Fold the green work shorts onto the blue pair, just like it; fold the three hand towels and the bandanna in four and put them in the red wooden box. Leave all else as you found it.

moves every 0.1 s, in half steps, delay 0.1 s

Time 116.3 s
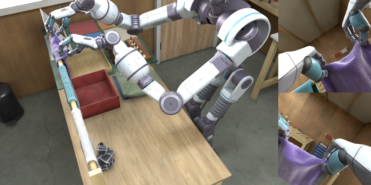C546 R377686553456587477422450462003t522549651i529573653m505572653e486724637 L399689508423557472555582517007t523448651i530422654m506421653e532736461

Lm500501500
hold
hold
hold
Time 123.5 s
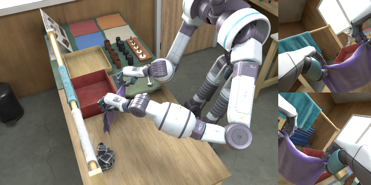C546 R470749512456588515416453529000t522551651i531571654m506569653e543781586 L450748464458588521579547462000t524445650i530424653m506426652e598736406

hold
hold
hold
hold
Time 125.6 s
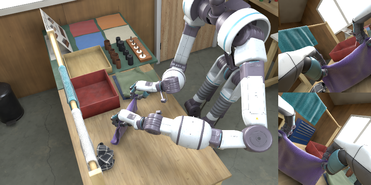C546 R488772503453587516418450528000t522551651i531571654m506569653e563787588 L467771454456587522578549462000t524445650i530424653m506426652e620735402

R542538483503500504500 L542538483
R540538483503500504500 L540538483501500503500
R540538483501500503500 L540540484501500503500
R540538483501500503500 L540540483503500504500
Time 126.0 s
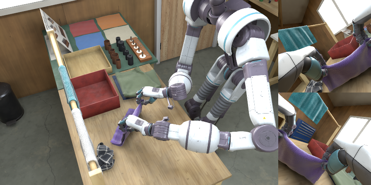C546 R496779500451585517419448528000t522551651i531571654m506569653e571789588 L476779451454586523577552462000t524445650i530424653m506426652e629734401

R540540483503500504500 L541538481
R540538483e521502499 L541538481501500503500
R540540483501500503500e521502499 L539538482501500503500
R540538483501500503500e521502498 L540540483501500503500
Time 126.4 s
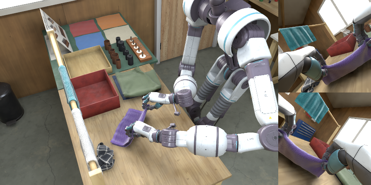C546 R505787497449584518421446527000t522551651i531571654m506569653e576789588 L484786447452584524576554463000t524445650i530424653m506426652e638735403

R540538483e521502495 L540540483501500503500
R541536481501500503500e505500496 L543536482501500503500
R541536481e500500496 L541536481
R539532482501500503500e493498496 L539534482501500503500
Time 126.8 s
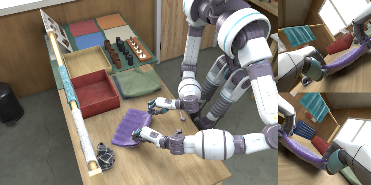C546 R513795493447583518422444527000t522551651i531571654m506569653e578790588 L492794443450583524575556463000t524445650i530424653m506426652e647740408

R535528484502500501500e496498494 L534530486
R527522487502500501500e494498495 L528522490502500501500
R521516490e491500495 L521514490502500501500
R511508497e490500497 L511508497
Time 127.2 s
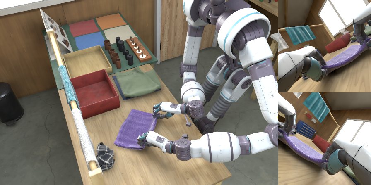C546 R519799491446582519423443526000t522551651i531571654m506569653e577789587 L498798441449582525574557464000t524445650i530424653m506426652e652744412

R504502500
L500500500
hold
hold
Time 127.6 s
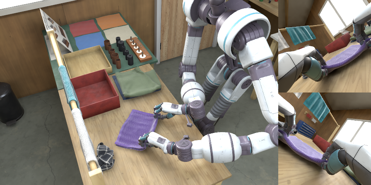C546 R520799491446582519422443526000t522551651i531571654m506569653e576789587 L499799441449582525574557464000t524445650i530423653m506426652e654745414

hold
Rt502515494i499488496m500497499 Lt500487495i500510497m500501500
R501500498t500500499i499499499m500506500 Lt499503500i500502499m500495501
Rt500483502i499512501m500514501 L501500498t498521503i500492501m500488502
R503500499t500478502i499516501m500514501 L503500499t498526503i500489502m500487502
R503500499t500479502i500516501m500513501 L503500499t499523502i500489501
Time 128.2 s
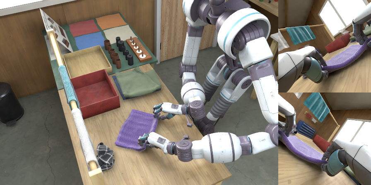C546 R520799490446582519422443526024t522537653i530582654m506581654e576789586 L499799440449582525574557464026t522462653i530417654m506415654e654745414

R503500499t499490500i500507500 L503498499t500510500i500495500
Lt500503500
Ri500499500
R503500499 L503500499499500502500
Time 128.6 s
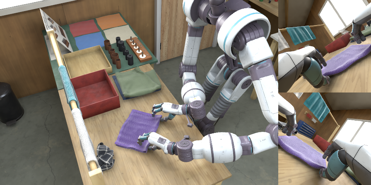C546 R520799490446582519422443526041t521527653i530589654m506588654e576789586 L500799440449582525574557464041t521473653i530412654m506412655e655745414

R503500499499500502500
R503500499t500501500 L503500499
hold
R501500498 L503500499
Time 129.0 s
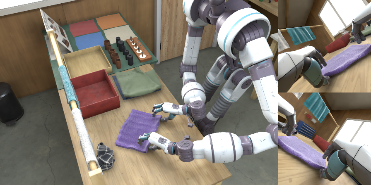C546 R521799490445582518423442527040t521528653i530588655m506588654e577789586 L500799440448582525573557464041t521473653i530412654m506412655e655745414

hold
R503500499
hold
hold
hold
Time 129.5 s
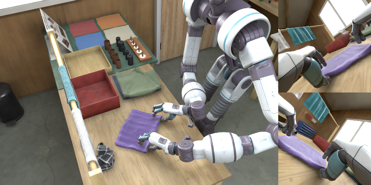C546 R521799490445582519423442527040t521528653i530588655m506588654e577789586 L500799440448582525573557464041t521473653i530412654m506412655e655745414

R515494492499500497500t500497500i500503500m500503500e487496491 L515494492499500497500t500503500i500497500m500497500
R531484484498500495500e481494484 L531486484498500495500
R533462488497494489500e485496490 L540464484497496489500t500502500
R524446497497488485500 L539450491497492485500
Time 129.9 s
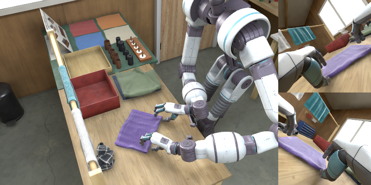C546 R526796488448584517420446526045t521525653i530591655m506591654e574789584 L505796438451584524576554464046t521475653i530409654m506409655e659737410

R507446508496486487500e504502513 L523446498496490487500e503380429
R492460512496488491500e512504515 L508462506497492489500e490410450
R484472514497490492500e516506517 L500474509497492492500e480428460
R482472513498492495500e518504514 L499474506498494495500e476430463
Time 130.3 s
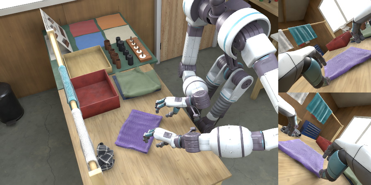C546 R526787489454588510414453520046t521525653i530591655m506591654e576789587 L508787438457588518582547468046t521475653i530409654m506409655e658716398

R485472512498492495500e520502513 L501472507498494495500e482442473
R480470517498490495500e524504515 L500470513499494493500e494476490
R471466521497486492500e515504519 L495466518500490491500e511520510
R465464525497484492500 L494464520500486491500
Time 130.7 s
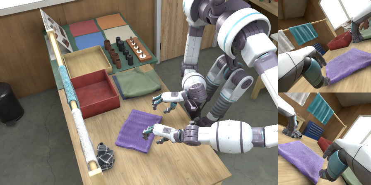C546 R522782492457590507411457515046t521525653i530591655m506591654e579790589 L509782440460590516585543470046t521475653i530409654m506409655e656709394

R458460525497482492500 L493460519498482490500e525578540
R449458530498476490500 L494460521499478488500e520596553
R438460533499470488500 L495462527502472487500e513608563
R434466531499466488500e422490556 L496468529502468487500e502608566
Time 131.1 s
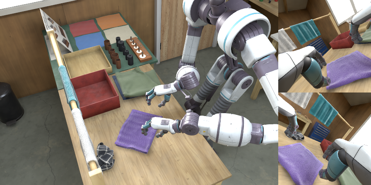C546 R512773498465594499406465499046t521525653i530591655m506591654e572790597 L507773445465593511592536485046t521475653i530409654m506409655e660728405

R437478526499466488500e417488561 L500480531502466487500e491604565
R438488520499466488500e425486558 L499490529501468489500
R442496513499466488500e440484555 L501498528501468489500
R444504507499466488500e447484551 L501506528502468487500
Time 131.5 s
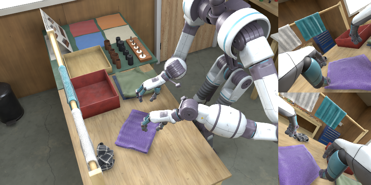C546 R500771501474596492407473477046t521525653i530591655m506591654e557787608 L508771450471596505596529507046t521475653i530409654m506409655e657747417

R445510501499466488500e448480550 L500510527502468487500
R445516497499466488500e448478545 L499516529502470487500
R446522490499466488500e449478539 L498520526502470487500
R450524483499466488500e446478531 L496522525502468487500
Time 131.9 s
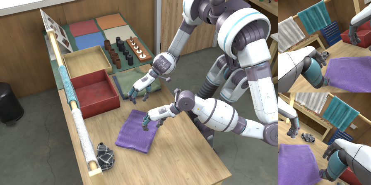C546 R491773501483598488412479457046t521525653i530591655m506591654e549784615 L508773454477597502594522527046t521475653i530409654m506409655e652758426

R454524476499466488500 L493520523503468490500
R456522471500464491500 L489520521504468493500
R458524467502464492500 L488522519505466494500
R460526464504464493500 L488524519505466494500
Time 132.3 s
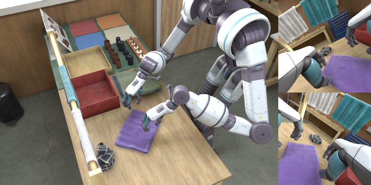C546 R481778495494599486426486434046t521525653i530591655m506591654e534777619 L507778458483599501585514551046t521475653i530409654m506409655e641773442

R464528461504466493500 L488524519505466494500
R466530460504466493500 L488526519504466493500
R471534460504464493500 L489528517503466495500
R473536461503464495500 L491532518505466496500
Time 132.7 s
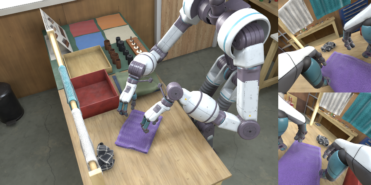C546 R475783487501599489444492418046t521525653i530591655m506591654e523771616 L505783461486599501570509571046t521475653i530409654m506409655e633781455

R478540464503466495500 L494538520505466496500e472524560
R484540469503468495500 L498538517505468496500
R488540476503472495500 L502536514505472496500
R493536483502478496500 L505530512504478497500
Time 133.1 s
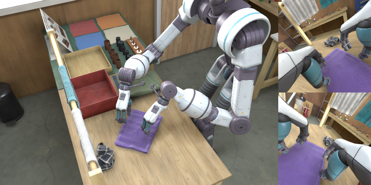C546 R471791481507599492463495407046t521525653i530591655m506591654e516767612 L504790465489599502552504585046t521475653i530409654m506409655e628785467

R497524489502486496500 L503522511501486498500
R498512495501492498500 L504512506
hold
hold
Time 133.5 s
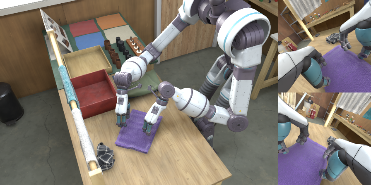C546 R471794480509599494470497405046t521525653i530591655m506591654e514765611 L505793466489599502547504588046t521475653i530409654m506409655e628786471

hold
R500510500 L500508500501498498500
R501520498502500501500 L501518498
R504532497502498501500 L503530499503496499500
R505536496 L504534497502496501500
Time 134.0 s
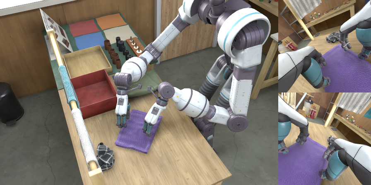C546 R471797480508599494470497405046t521525653i530591655m506591654e515766610 L505796466490599502546503589046t521475653i530409654m506409655e629787472

R505532496500498500500 L503530499500496500500
R502520496500498500500 L501520498
R499508497 L500510500500498500500
Le503498495
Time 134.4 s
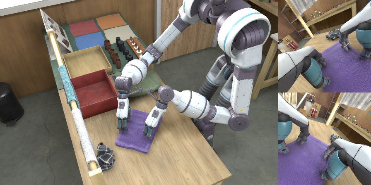C546 R472802479508600495472497404046t521525653i530591655m506591654e516767610 L506801466490599502544502590046t521475653i530409654m506409655e631787473

hold
hold
hold
R500502500 L500502500
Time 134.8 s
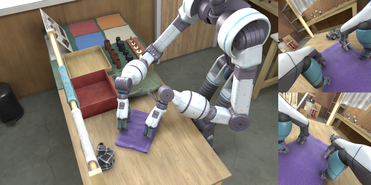C546 R472802479508600495472497404046t521525653i530591655m506591654e516767610 L506801466490599502544502590046t521475653i530409654m506409655e631787473

R500504500 L500504500
R500508500 L500506500
R500508500 L500506500
R501508498 L500506500
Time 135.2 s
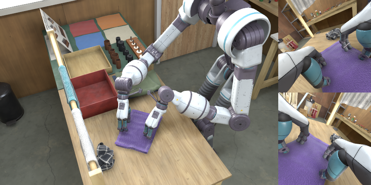C546 R472803479508600495472497404046t521525653i530591655m506591654e517767610 L506802466490599502544502590046t521475653i530409654m506409655e631787473

R501508498t500499501 L500506500
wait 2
Rt501500500 L500506500
Lt500501500
hold
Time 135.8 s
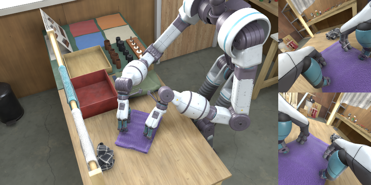C546 R472803479508600495472497404046t521525653i530591654m506591655e517767610 L506802466490599502544502590046t521475653i530409654m506409654e631787473

Rt501499500i500501500
hold
Rm501501501
hold
Rt501501500i500499500m500499500 Lt500499500i500501500m500502500
Rt501504500i500495500m500495500 Lt500495500i500504500m500505500
L498506499
Rt500504500i500495500m500495500 Li500504500m500505500
R500508500t500504500i500495500m500495500 Lt500496500i500504500m500505500
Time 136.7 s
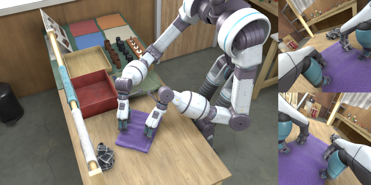C546 R472803479508600495472497404040t521527653i530587655m506587655e517767610 L506802466490599502543502590039t522472653i530412654m506413654e631787473

Rt500504500i500495500m500495500 L499506502t500496500i500504500m500505500
Rt500505500i500495500m500495500 Lt500495500i500504500m500505500
Rt500505500i500495500m500495500 Lt500495500i500504500m500505500
Rt500505500i500495500m500495500 Lt500495500i500504500m500505500
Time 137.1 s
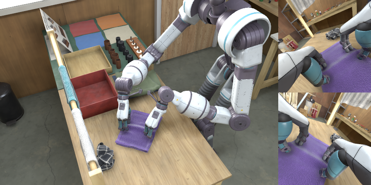C546 R472803479508600495472497404030t521530653i530581655m506580655e517767610 L506802466490599502544502590029t522468653i530418654m506419654e631787473

R500506500t500505500i500494500m500495500 Lt500495500i500504500m500505500
Rt500506500i500494500m500495500 L498508499t500495500i500505500m500505500
Rt500506500i500494500m500495500 Lt500494500i500505500m500504500
R498508499t500506500i500494500m500495500 L500506500t500494499i500505500m500504500
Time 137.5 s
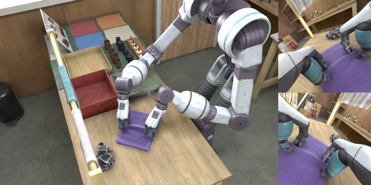C546 R472803479508600495472497404021t521534654i530575655m506575655e517767610 L505802466490599502544502590021t522464654i530422655m506424654e631787473

Rt500507500i500493500m500495500 Lt500493499i500505500m500504500
Rt500507500i500493500m500494500 Lt499494499i500505500m500505500
Rt500508499i500492499m500494499 Lt499495500i500506500m500505500
R499508502t500503499i500491499m500494500 Lt499495500i500506500m500501500
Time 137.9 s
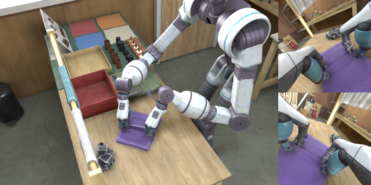C546 R472803479508600495472497404009t522539654i530568656m506568655e517767610 L506802466490599502544502590011t522459654i530429655m506427655e631787473

Rm500494500 Lt499499500i500507500m500499500
Ri499497499m500494500 Li500507499
Rt500510498i499494498m500498498 Li500509498
Rt501521494i499488495m500496496 Lt500487497i499508497m500503499
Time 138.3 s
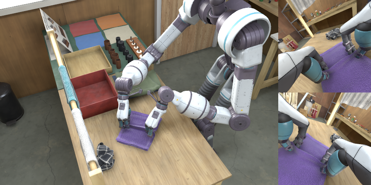C546 R472803479508600494472497404006t521538654i530565655m506564655e517767610 L505802466490599502543502590009t522460654i530434655m506427654e631787473

Rt503529490i499482492m500493495 Lt501478493i499513494m500506497
Rt503530490i499480492 Lt502470489i499517492m500509496
Rt503529490m501492496
Lt502473490
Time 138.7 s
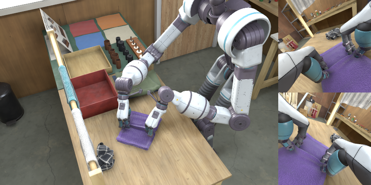C546 R472803479508600495472497404001t523541654i536562655m505563654e517767610 L505803466490599502543502590003t523456653i531434655m506431653e631787473

Rt501529489m501492496
Ri492484493 L499508497
hold
R500508500
R498508499i494482492 L500506500
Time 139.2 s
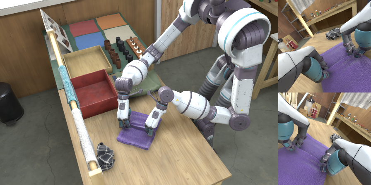C546 R472803479509599495472497404001t522542654i534562655m506563654e517767610 L505803466490599503544502590003t523456653i531434655m506432652e631787473

hold
Rt502530489
Ri492484493 L499508497i497519492
hold
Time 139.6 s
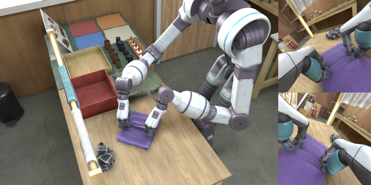C546 R472804479509599495472497404000t523542654i537561655m506563654e517767610 L505803466490599502543502590003t523456653i531434655m506432652e631787473

Ri493483492m501492496 Lt502473490
Ri497480492 L501508498
hold
R495510502
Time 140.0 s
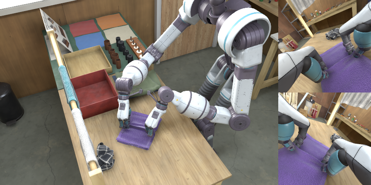C546 R472803479509599495472497404001t520542653i528564655m506563653e517767610 L505803466489599503544502590003t521456653i527434655m506432652e631787473

hold
R496508503
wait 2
R496490503498500499500 L503490499498500499500
R496468503 L503470499496502503500
R495442502494500499500 L501444498494502504500
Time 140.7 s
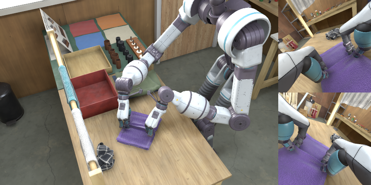C546 R472802479509599494472497404001t520542654i529564655m506563654e516767610 L505801466489599502544503590003t520456653i527434655m506432652e631787473

R497422501490500502500 L503424499491502504500t504473490e480496483
R498416504487500503500 L500416500488502505500e473496479
R497414505488502505500 L498416499487504504500e468496479
R491416509487504507500 L495418502487504504500e460496482
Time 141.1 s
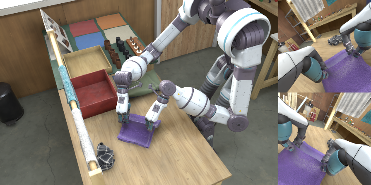C546 R472787479508599487472490405001t520542653i529564655m506563654e514765612 L505786466485599496545511589002t520455653i527433655m506432652e626786470

R489416512486504506500 L489416503487504504500e453494482
R484418519487504504500 L484420510488504505500m501505498e447494484
R481418524488506505500 L479420514488508505500e441494492
R475424532491510504500 L472426519491510504500e441502524
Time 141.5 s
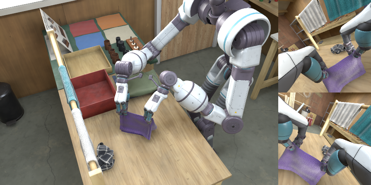C546 R470772480504598479470481407001t520542653i529564655m506563654e513764615 L503771466482598488547519586002t520455653i527433655m506432653e618785467

R469428538491514504500 L467430521491512504500e437504535
R464432544493514505500 L460434529492514503500e433496522
R462440548493514505500 L457440532492514503500e431490503
R457442550493514505500 L450444531493514505500e429484497
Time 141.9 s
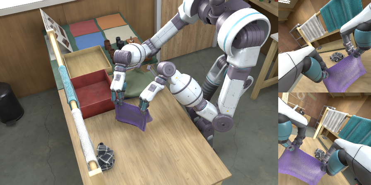C546 R464758487499596473463475411001t520542653i529565655m506563654e511762620 L496757471478596484553526581002t521455653i527433655m506432653e606785471

R456448551493514505500 L447452533493514505500e433484495
R453454557493514505500 L443456536493514505500e430476482
R452456559491514504500 L440458539493514505500e431474485
R448466561495516502500 L437466540495516504500e437478495
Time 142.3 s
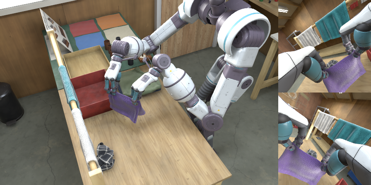C546 R454746498492594468454468417001t520543653i529565655m506564654e510759628 L484745478473594480560533573002t521455653i527433655m506432653e588780469

R447470558497518501500 L433472538497520501500m500505498
R444476557499520502500 L430478536499520502500
R444482557499520502500 L427482537499520502500t503473490
R444490557499520502500 L426490539499520502500i502521492
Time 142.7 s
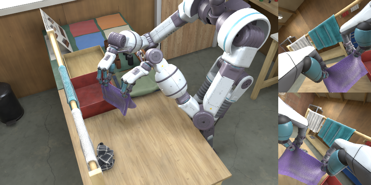C546 R444740508488594467446466423001t519543653i529564655m506564654e510757633 L472740485470594482567535565002t521455653i527433655m506432653e578777470

R443492558499520502500 L424492538499520502500
R442496556499518502500 L424498538501520503500m500505498e460476491
R443498554499518502500 L424500538501520503500i500522491m500506498e457460457
R443500549499518502500 L425502536501520503500t502472489e452448435
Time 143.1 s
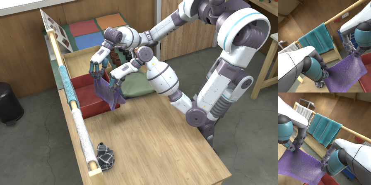C546 R432739519483593468436465431001t519543653i529564655m506564654e510756638 L457738493467593485575535556002t523455654i529433656m506433653e569773472

R443502549501518503500 L424502533499520502500e451442434
R442504551501518503500 L425506536501518503500m501505498e453448451
R442500551499518502500 L424504539501518503500e452446462
R442502551499514502500 L425506540502516501500e454456485
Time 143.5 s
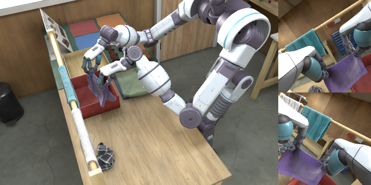C546 R420739529478593470429464440001t518543653i529564655m506564654e510754641 L441738500464593488581537545001t522455654i527433656m506434653e558762460

R441500549499512502500 L424502538502512501500e456466507
R440504548500512500500 L424506538502510501500
R440506548500512500500 L425508540502512501500
R440510548502510501500 L426512539502512501500
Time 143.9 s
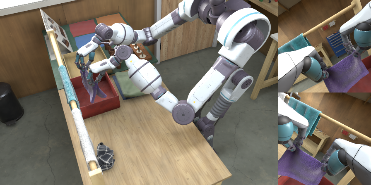C546 R407739540475593472423464448001t518543653i529564655m506564654e509752643 L424738509463593492585537537001t522455654i527433656m506434653e546753463

R440516546501510503500 L427518537502512501500
R442524542499512502500 L428528535501512503500
R444536539500514500500 L433540533501512503500e477486519
R451550529500510500500 L442554524502510501500
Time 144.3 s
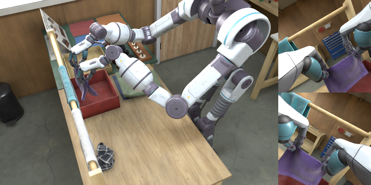C546 R396742548473593474420463453001t518543653i529564655m506564654e508751644 L411741516463593495588537531001t522455654i527433656m506434653e541750468

R460562520 L453566516502506501500
R473568509 L470572507
R484566501 L484570501
R493554496 L496558495
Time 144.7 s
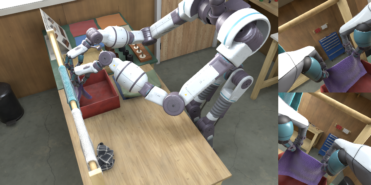C546 R387756553472593475418464456001t518543653i529564655m506564654e510753642 L401754520463593497589537527001t522455654i527433656m506434653e540751472

R497540496 L500544496
R499518497 L500522496
hold
hold
